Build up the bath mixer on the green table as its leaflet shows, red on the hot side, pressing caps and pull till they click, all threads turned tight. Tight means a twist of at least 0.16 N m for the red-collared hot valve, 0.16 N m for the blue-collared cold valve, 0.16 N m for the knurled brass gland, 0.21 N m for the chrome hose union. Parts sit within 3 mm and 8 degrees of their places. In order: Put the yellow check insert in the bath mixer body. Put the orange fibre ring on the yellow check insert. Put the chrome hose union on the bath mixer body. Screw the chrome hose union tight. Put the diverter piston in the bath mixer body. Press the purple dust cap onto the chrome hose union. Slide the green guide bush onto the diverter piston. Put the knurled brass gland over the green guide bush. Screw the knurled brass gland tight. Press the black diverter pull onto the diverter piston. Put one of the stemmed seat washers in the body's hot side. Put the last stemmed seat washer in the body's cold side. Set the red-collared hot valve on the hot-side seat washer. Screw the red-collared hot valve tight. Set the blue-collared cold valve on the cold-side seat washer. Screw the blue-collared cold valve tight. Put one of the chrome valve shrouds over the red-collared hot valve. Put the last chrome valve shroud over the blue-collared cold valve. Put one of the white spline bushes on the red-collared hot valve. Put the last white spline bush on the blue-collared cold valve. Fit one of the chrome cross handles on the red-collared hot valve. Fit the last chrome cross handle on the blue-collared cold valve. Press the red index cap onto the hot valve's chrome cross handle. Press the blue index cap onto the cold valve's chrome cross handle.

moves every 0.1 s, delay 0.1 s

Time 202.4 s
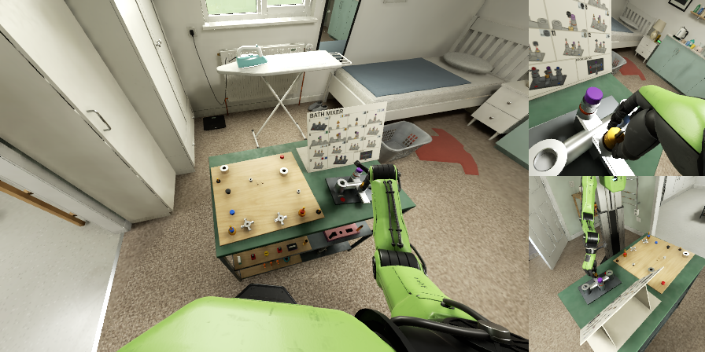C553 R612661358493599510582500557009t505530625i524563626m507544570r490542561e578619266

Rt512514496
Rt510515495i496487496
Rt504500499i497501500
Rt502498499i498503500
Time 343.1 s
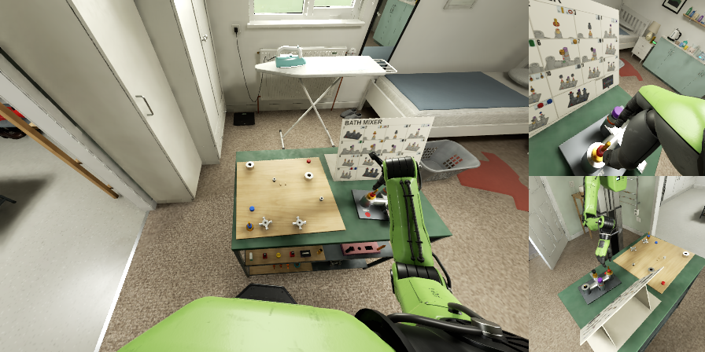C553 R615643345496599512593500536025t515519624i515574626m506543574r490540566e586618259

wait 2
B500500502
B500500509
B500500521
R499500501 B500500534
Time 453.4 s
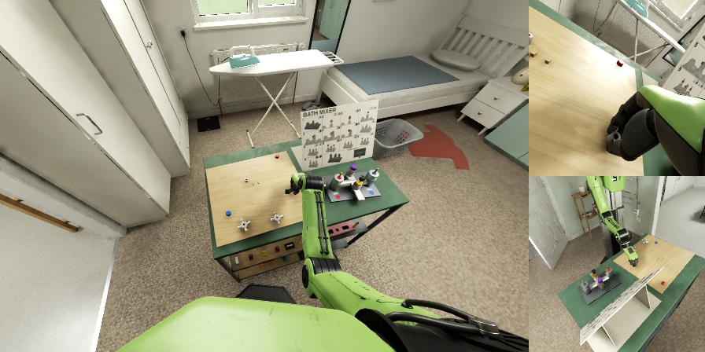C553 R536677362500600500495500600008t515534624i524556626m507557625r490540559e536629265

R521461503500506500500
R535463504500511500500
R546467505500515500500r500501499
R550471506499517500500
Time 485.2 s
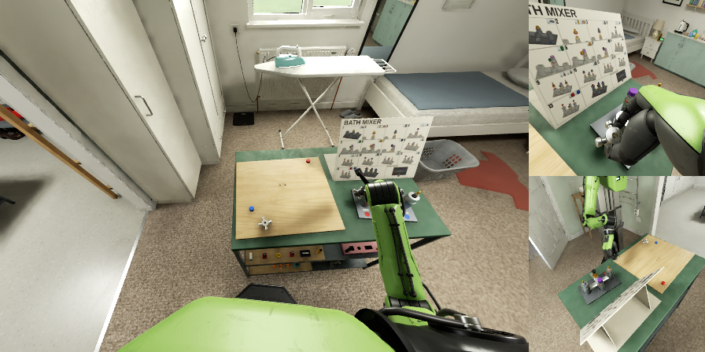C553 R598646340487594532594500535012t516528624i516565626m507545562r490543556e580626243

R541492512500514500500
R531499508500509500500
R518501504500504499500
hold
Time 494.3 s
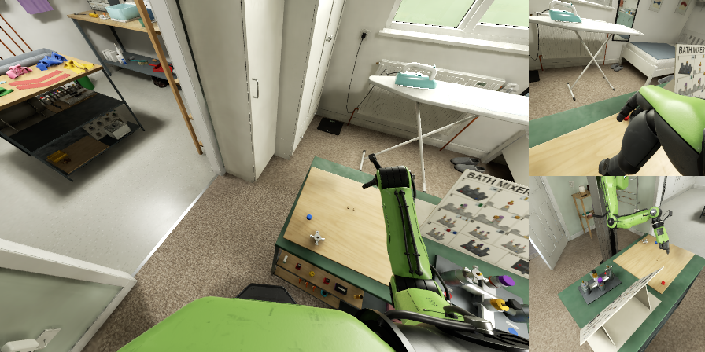C553 R609643346491594533597500525045t515506624i516588626m506544574r490540566e585621252

B500500553
R500500499 B500500542
B500500530
R501500499 B500500517
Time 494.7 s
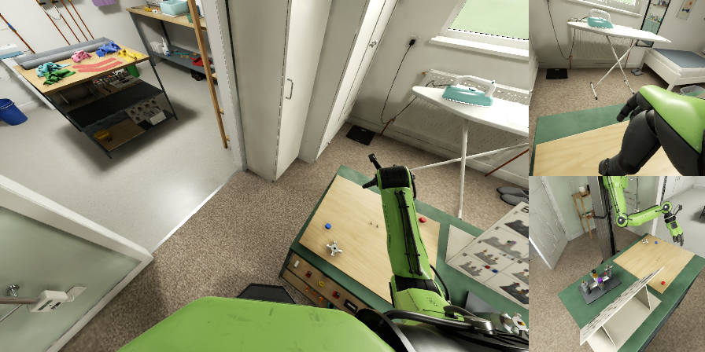C553 R609643346491594533597500525045t515506624i516588626m506544574r490540566e585621252

R501500499
R501500499
hold
R500499500500500500500
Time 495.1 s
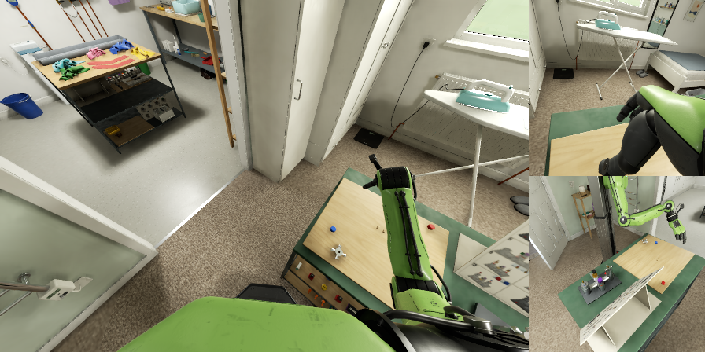C553 R609643346491594533597500525045t515506624i516588626m506544574r490540566e585621252

hold
hold
hold
R491506488496495498500t500508500i500494500
R481511476491490497500t500513500i500489500
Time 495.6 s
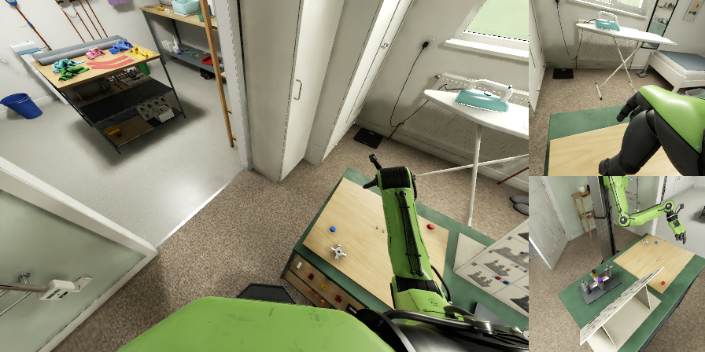C553 R609643345492594533597500525044t515506624i516588626m506544574r490540566e585621252

R476515469489487496500t500512500i500489500
R476514469489486496500t500502500i500498500
R477514471489484495500t501513498i501487498m500500498r500500499
R478513474490483495500t500501500i500496500m500499500r500500501
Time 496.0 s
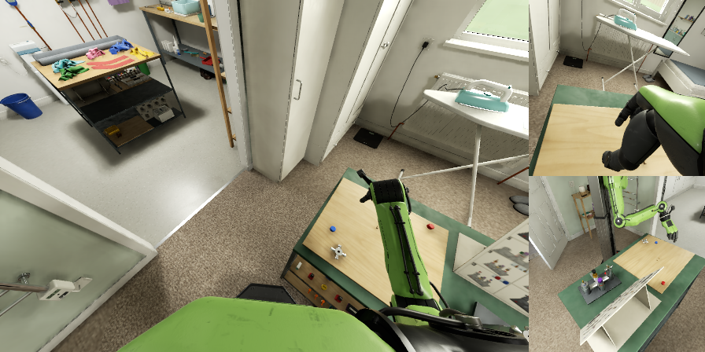C553 R599649331493599515589499546026t515519624i516576625m506544574r490540565e582625241

R480513476492483495500t500502500r500500501
R481512478493483495500t500508499i500491498m500500499r500500499
R482511479493483495500t499499501i499501500m500501500r499500500
R482510480494483495500r500500501
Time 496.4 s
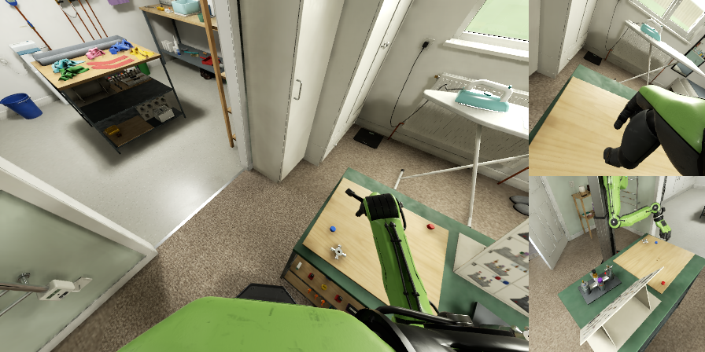C553 R592654322498600504577499564015t515525623i516567624m507543573r490540565e581627234

R483510481494482495500m500500501r500500501
R484510481495482495500t500497500
R484509482496482495500
R485509482496482494500
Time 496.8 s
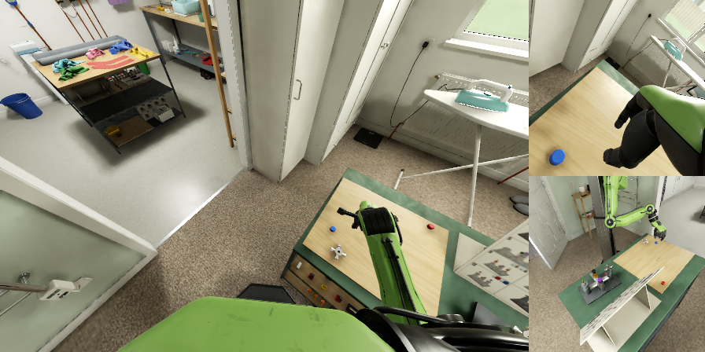C553 R586658314505600496559500581023t514520625i515573625m507544574r490540566e578628225

R485509482497482494500
R485509482497482494500
R485509482498482494500
R485509482498482494500
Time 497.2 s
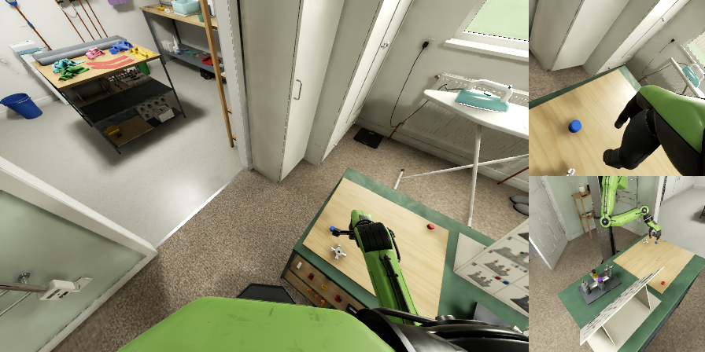C553 R580661306515599494535500594023t515520624i515573625m507544574r490540566e575627215

R485509482498482494500
R485509482499482494500
R485509482500482494500
R485509481500482494500
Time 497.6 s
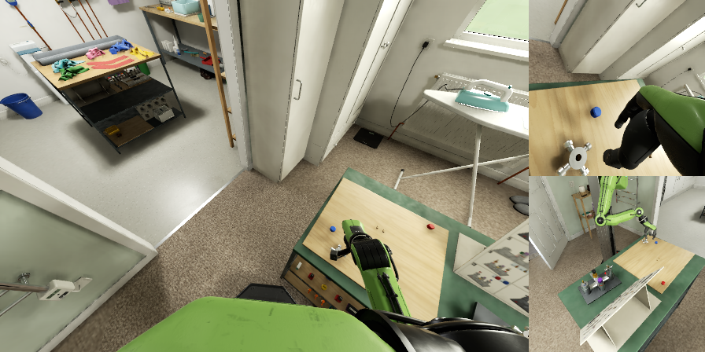C553 R575665299525597498510500600023t515520624i515573625m507544574r490540566e572626205

R485509481500482493500
R486508482500484494500
R490505488500490496500
hold
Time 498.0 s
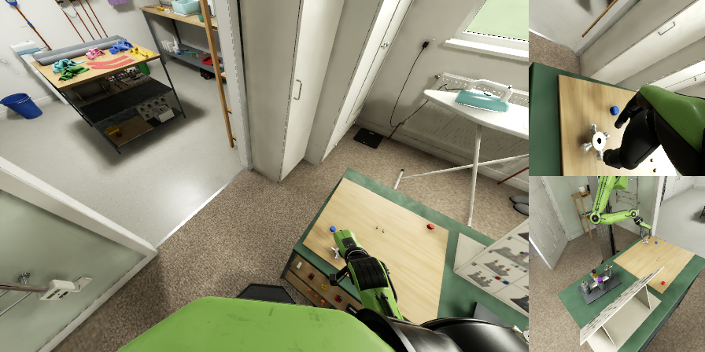C553 R570668292533594505486500599023t515520624i515573625m507544574r490540566e568623195

hold
R500501500500500500500
hold
hold
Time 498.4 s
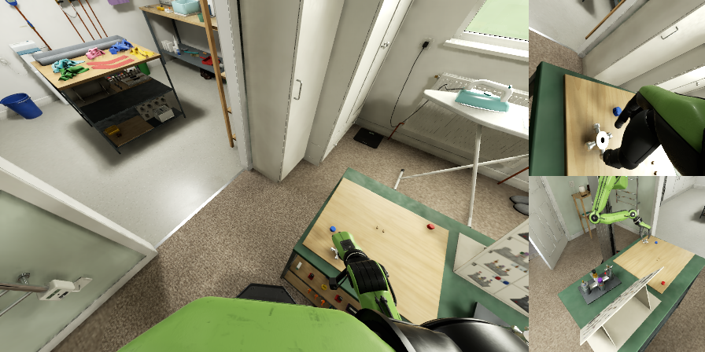C553 R569668291534594505484500599023t515520624i515573625m507544574r490540566e567623193

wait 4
R500500500
hold
hold
R501509501
R502517501500499500500
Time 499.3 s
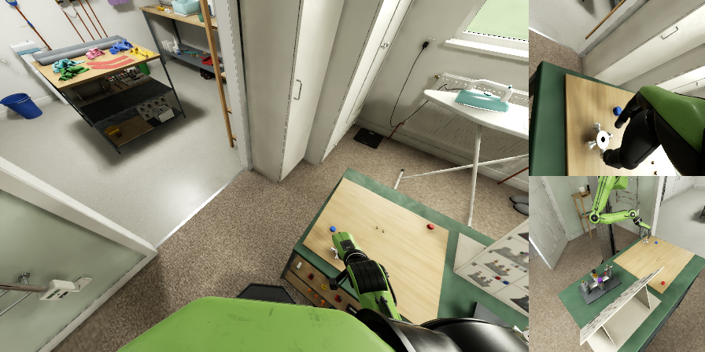C553 R569668291534594505484500599023t515520624i515573625m507544574r490540566e567623193

R501520500
R500517500500499500500
R499510500
R500504500
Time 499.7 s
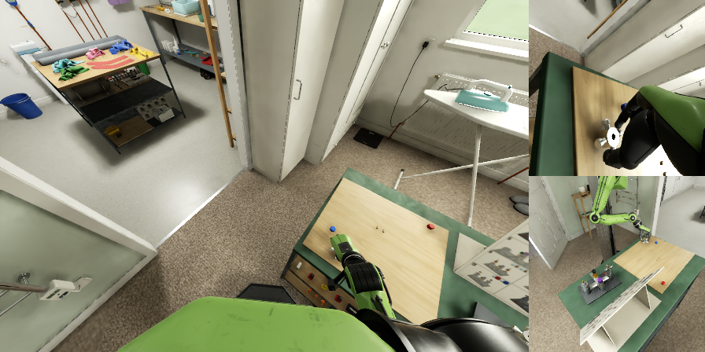C553 R570675292534594505483500599023t515520624i515573625m507544574r490540566e565623193

R500500500
hold
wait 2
Rt500506500i500495500
hold
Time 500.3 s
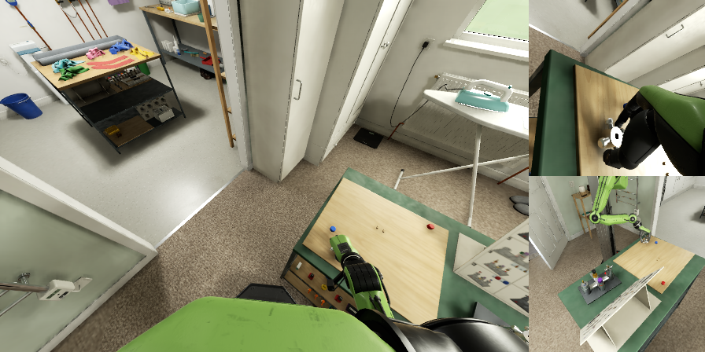C553 R570676292534594505483500599023t515520624i515573625m507544574r490540566e565624193

Ri500495500
Rt500505500i500495500
Rt500504500i500495500
Rt500504500i500495500
Rt501503499i501496499
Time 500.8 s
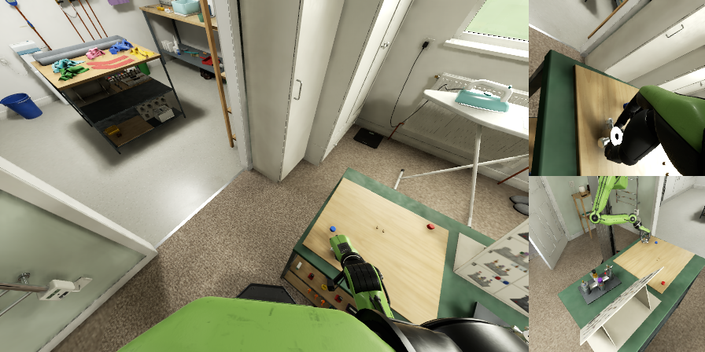C553 R570676292534594506483500599013t515527625i515567626m507544574r490540566e565624193

Rt501507498i501492498m500500498r500500498
Rt501511497i502489497m500500497r500500497
Ri501489497m500500497r500500497
Rt501512497i502488497m500500497r500500497
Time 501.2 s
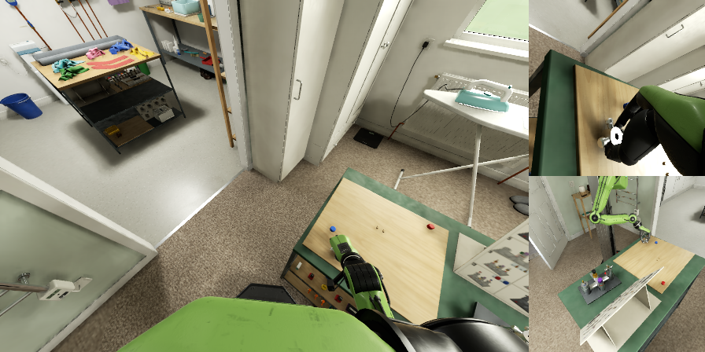C553 R570676292534594505483500599012t515528624i515565626m507544571r490540564e565624193

Rm500500497r500500497
Rm500500497r500500497
hold
Rm500500497r500501497
R501491501500501500500
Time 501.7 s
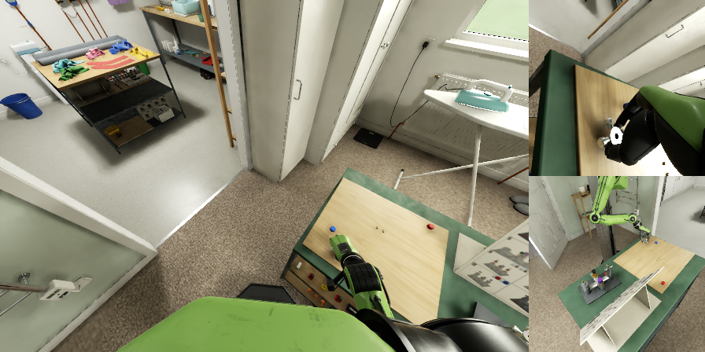C553 R570676292534594506483500599012t515528624i516565626m507544568r490540560e565624193

R503476501500502500500
R512465505500507500500m500500497r500501498
R525464510500513500500
R535470515500517500500
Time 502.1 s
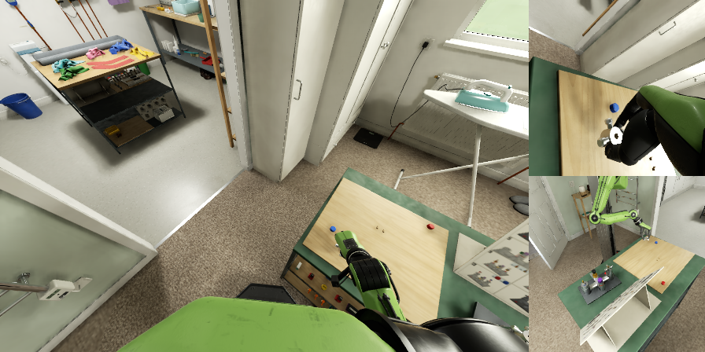C553 R573666293534594503490500599012t515528624i516565626m507544565r490542557e570622194

R538478516500519500500m500501499r500501499
R536484515500520500500
R533486513500520500500
R531486512500519499500
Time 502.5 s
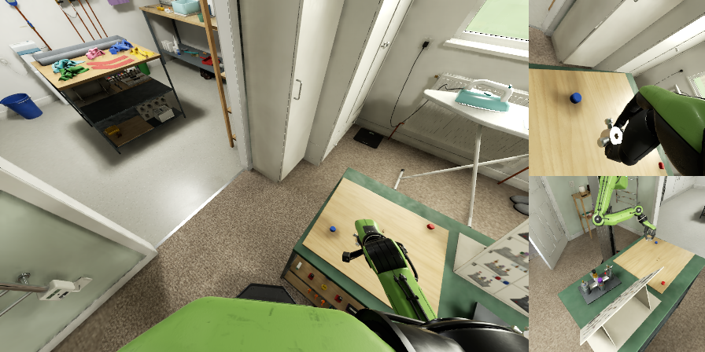C553 R587658298533594494517500599012t515528624i516565626m507545563r490543556e585619204

R529487512500519499500
R529488512500520500500
R528488512500520500500
R528488511500519499500
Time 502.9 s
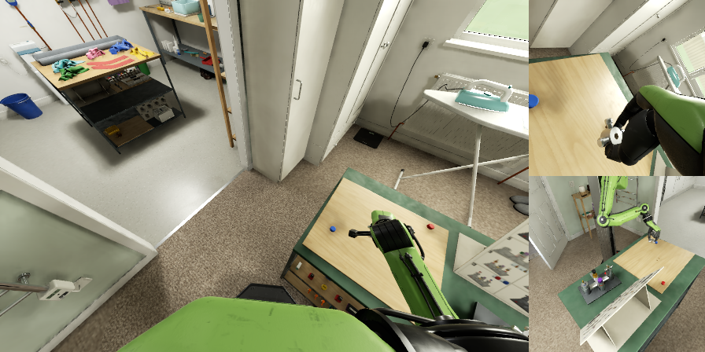C553 R599653303530594485544500590012t515528624i516565626m507545563r490543556e591619215

R527488510500519499500
R528488510500519499500
R529487511500519500500
R531487512499520500500
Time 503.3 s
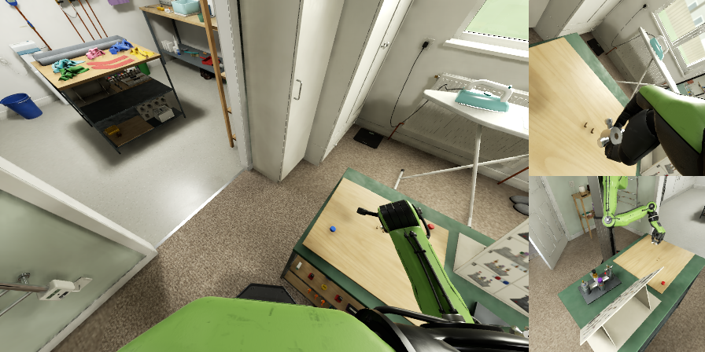C553 R610649307525594478567500575012t515528624i516565626m507545563r490543556e594618226

R532486512499520500500
R535485513500519499500
R540483514500519499500
R545481516500517499500
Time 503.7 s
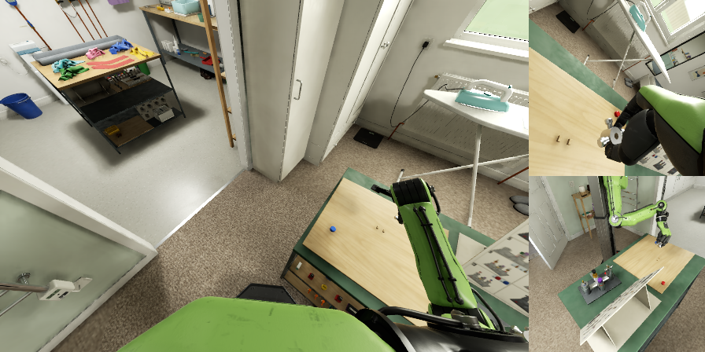C553 R626642313517594470587500550012t515528624i516565626m507545563r490543556e597614242

R548479517500514499500
R550479518500510499500
R551479518500506499500
R547480516500501499500
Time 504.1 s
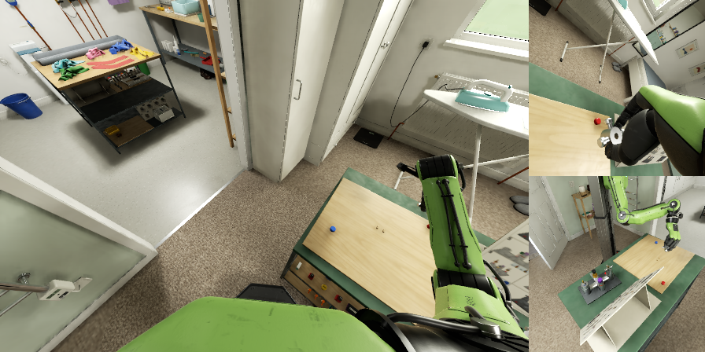C553 R643635319512594468593501536012t515528624i516565626m507545563r490543556e601608253

R540482513501498499500
R527488509
R513494504
R503498501500498499500
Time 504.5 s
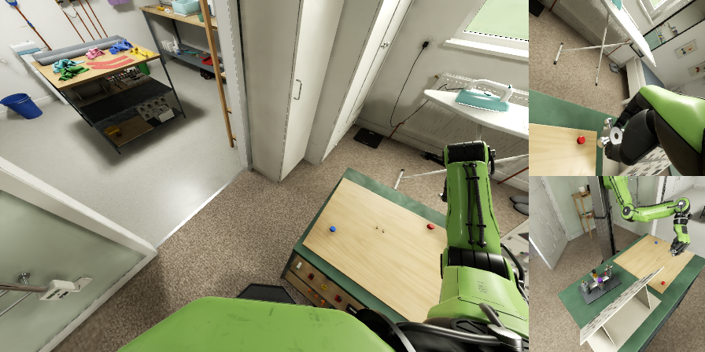C553 R658629324512594468593501536012t515528624i516565626m507545563r490543556e604600262

hold
hold
B500500497
B500500489
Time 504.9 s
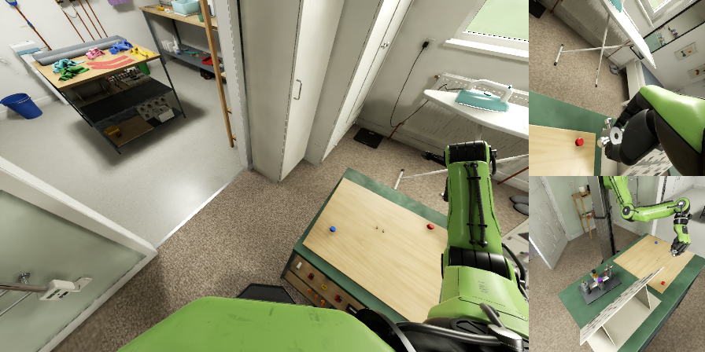C553 R658629324513594468593500538012t515528624i516565626m507545563r490543556e604600262

B500500475
B500500461
R501500498 B500500448
B500500439
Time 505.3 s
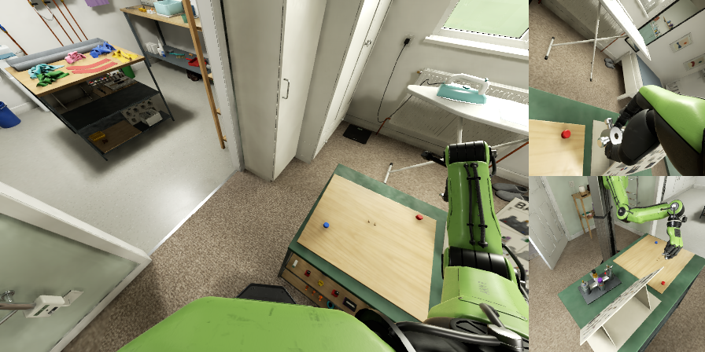C553 R658629323513594468593500538012t515528624i516565626m507545563r490543556e603600263

R501499499500501500500 B500500430
B500500425
B500500421
B500500419
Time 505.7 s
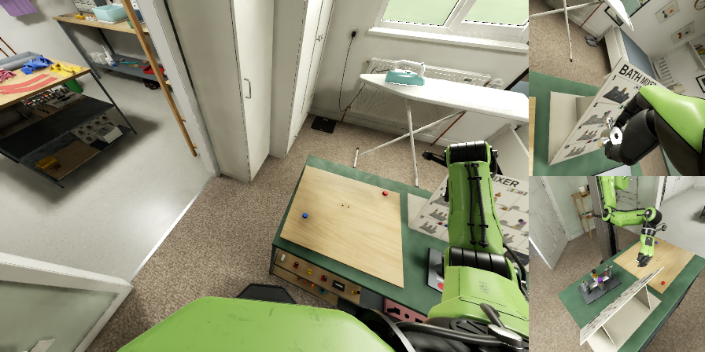C553 R659629323513594468593500537012t515528624i516565626m507545563r490543556e603599264

B500500420
B500500424
B500500430
Rt502512497i501488496 B500500438
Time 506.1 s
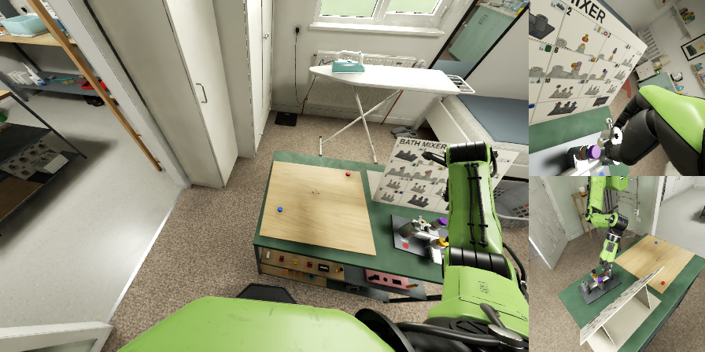C553 R659629323513594468593500537012t515528624i516565626m507545563r490543556e604599262

B500500448
B500500460
R498500501 B500500472
B500500486
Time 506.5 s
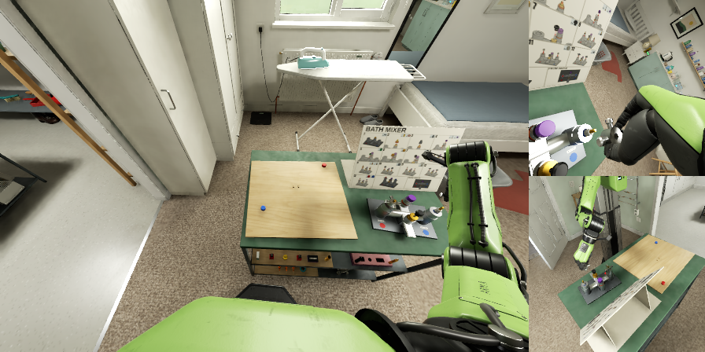C553 R659629323513594468593500537012t516528624i515565625m507545563r490543556e604599263

R498499501500499500500
R499499501
hold
hold
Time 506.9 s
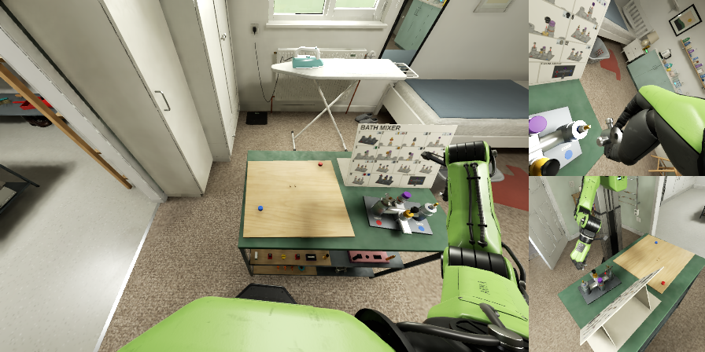C553 R658629324513594468593500538012t516528624i515565625m507545563r490543556e604600262

hold
R500501500
R499506500t500512497e500506500
R499514500e500515500
R500522500e500522500
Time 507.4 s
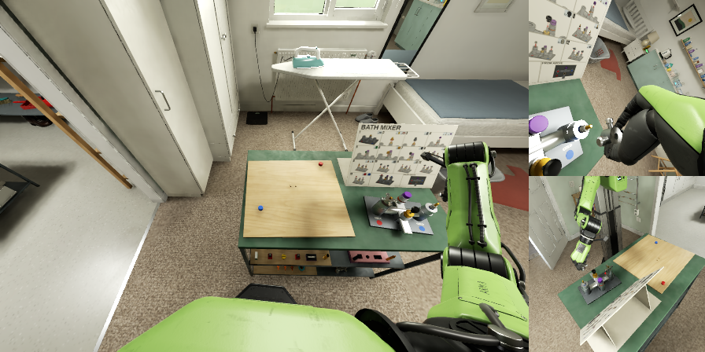C553 R658630324513594468593500538012t516528624i515565625m507545563r490543556e604599262

R500525500e500524500
R500525500e499524500
R499521500e500522500
R500514500e501519501
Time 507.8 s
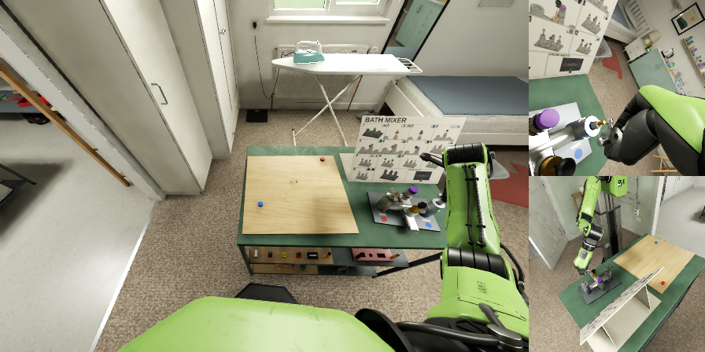C553 R658631324513594468593500538012t516528624i515565625m507545563r490543556e604599261

R500506500
hold
Rt499512497
hold
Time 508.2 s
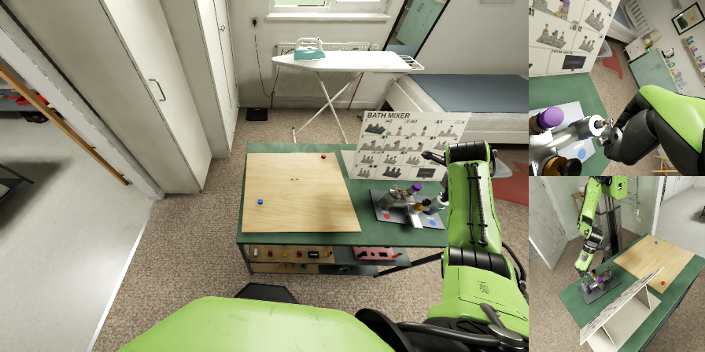C553 R658629324513594468593500538012t516528624i515565625m507545563r490543556e604599262

R499500500
R502500502500499500500
R510500506500497500500
R516499509500496500500
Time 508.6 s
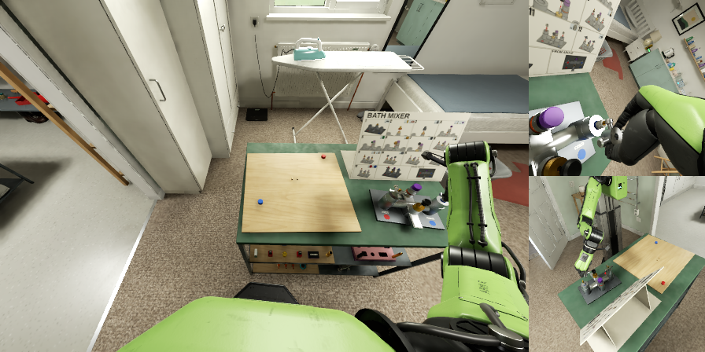C553 R659629324513594468592500538012t515528624i515565625m507545563r490543556e604599262

R518499509500495500500
R514499507500496500500
R508499504
hold
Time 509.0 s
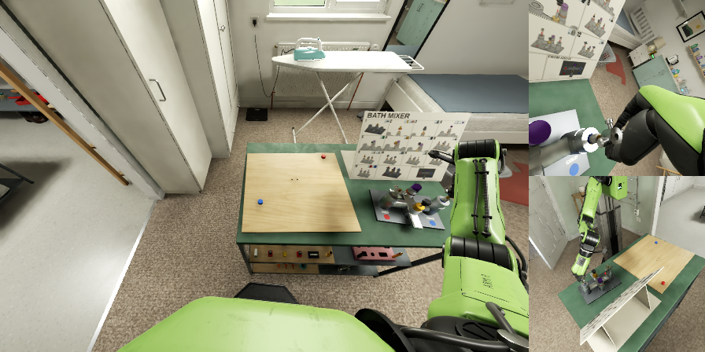C553 R666629327514594469590501544012t515528624i515565625m507545563r490543556e604596266

R500500500500499499500
hold
hold
R499499500
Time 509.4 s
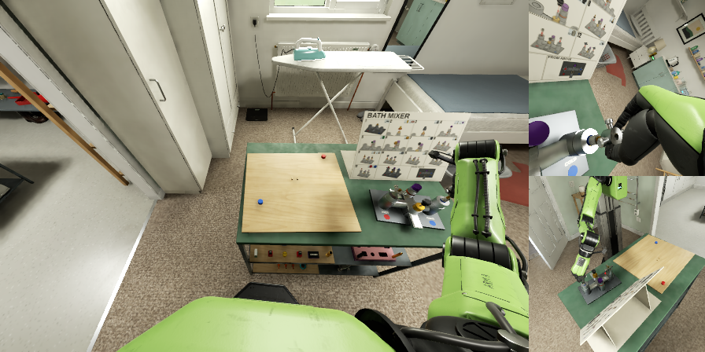C553 R666629328515594469589500545012t515528624i515565625m507545563r490543556e604596266

hold
R499500500
R500502501
R500504501500499500500
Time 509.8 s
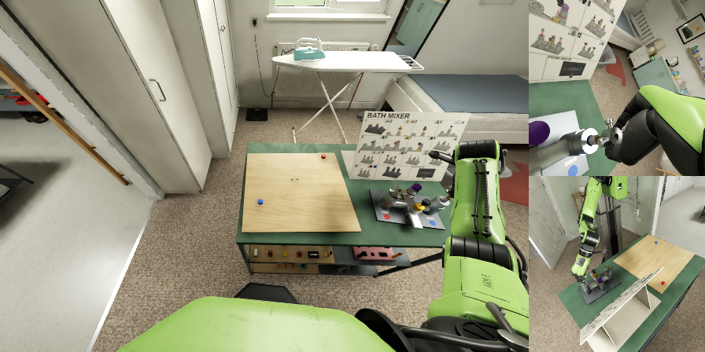C553 R666630328515594469589500545012t515528624i515565625m507545563r490543556e604596266

R500505501
R499506500
R499506500
R500506500
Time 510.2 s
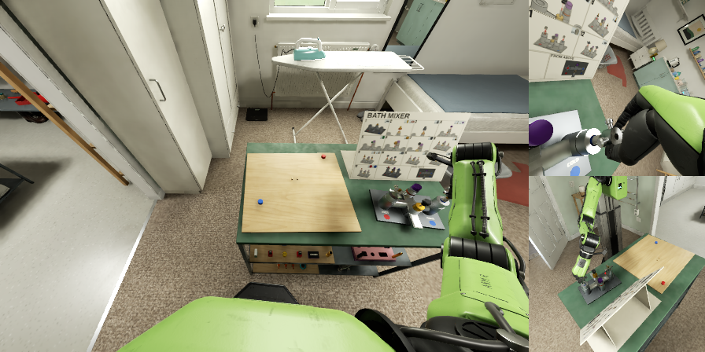C553 R666632328515594469589500545012t515528624i515565625m507545563r490543556e604597265

R500506500500499500500
R500506500
R499505500
R499505500
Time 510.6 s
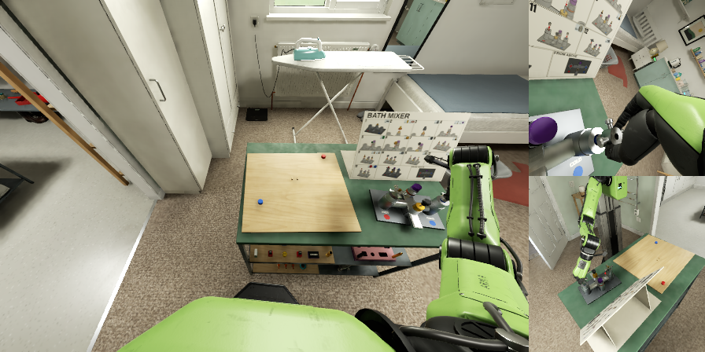C553 R666634328516594469589500546012t515528624i515565625m507545563r490543556e604598265

R499505500
R500507500500499500500
R500499500500500500500
hold
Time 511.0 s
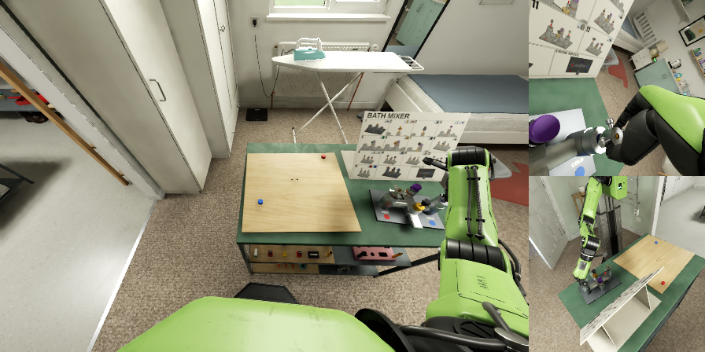C553 R666637328516594470588500547012t514528624i515565625m507545563r490543556e603598265

hold
hold
hold
hold
